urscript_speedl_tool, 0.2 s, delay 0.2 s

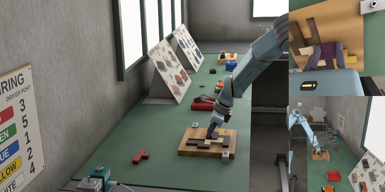R 222 594 1419, -43 90 11, 25 0 97, 42. Base. Camera 638, -2 30 95, 100 5 0

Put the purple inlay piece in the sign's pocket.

speedl(in_tool([-0.004, 0.002, 0.009, 0.00, 0.00, 0.00]), a=5)
rq_move(141)
set_base([0.000, 0.000, 0.00])
